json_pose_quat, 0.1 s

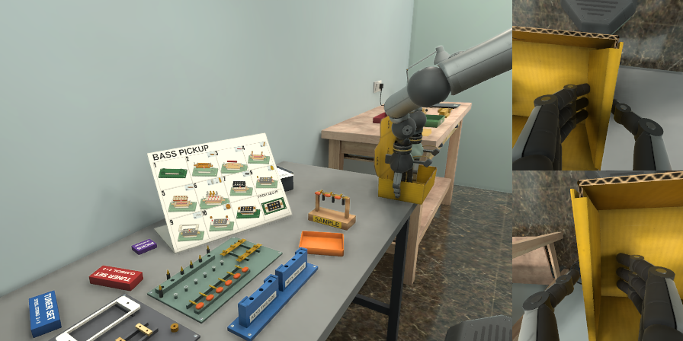R 482 -127 24, 1 -9 -100, -6 99 -9, 55, tips 0 -37 145, 23 36 146, 0 36 147, -23 37 147. L 470 87 34, 0 -7 -100, -2 100 -7, 27, tips 0 23 145, 23 -19 146, 0 -21 146, -23 -21 146. Base. Camera 180 1351 516, 56 -77 -31, -81 -58 -4
{"right": {"position": [0.482, -0.127, 0.024], "rotation": [0.005, -0.030, 0.998, -0.047], "gripper": 0.055, "thumb": [0.000, -0.037, 0.145], "index": [0.023, 0.036, 0.146], "middle": [0.000, 0.036, 0.147], "ring": [-0.023, 0.037, 0.147]}, "left": {"position": [0.470, 0.087, 0.034], "rotation": [0.002, 0.011, -0.999, 0.037], "gripper": 0.027, "thumb": [0.000, 0.023, 0.145], "index": [0.023, -0.019, 0.146], "middle": [0.000, -0.021, 0.146], "ring": [-0.023, -0.021, 0.146]}, "base": [0.000, 0.000, 0.000]}

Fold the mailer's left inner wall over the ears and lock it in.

{"right": {"position": [0.480, -0.128, 0.016], "rotation": [0.002, -0.029, 0.998, -0.057], "gripper": 0.059, "index": [0.023, 0.041, 0.148], "middle": [0.000, 0.039, 0.147], "ring": [-0.023, 0.035, 0.147]}, "left": {"position": [0.470, 0.089, 0.023], "rotation": [-0.002, 0.011, -0.999, 0.051], "gripper": 0.014, "thumb": [0.000, 0.010, 0.141], "index": [0.023, -0.013, 0.145], "middle": [0.000, -0.014, 0.144], "ring": [-0.023, -0.014, 0.144]}}
